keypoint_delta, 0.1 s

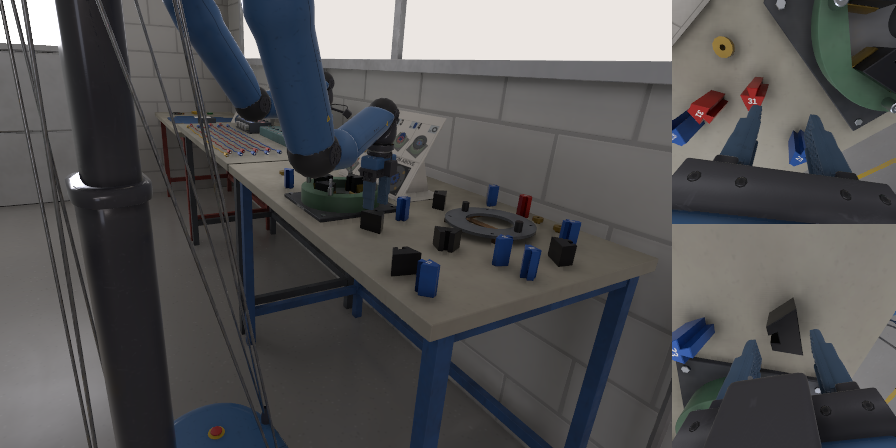R 116 324 1076, 0 100 0, -62 0 -79, 56. L -42 271 1469, 0 100 0, -37 0 -93, 48. Base. Camera 402, 1 34 94, 100 -4 0

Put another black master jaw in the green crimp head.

R500525500500501501500501500 L500500500500500501500500501 B500500500
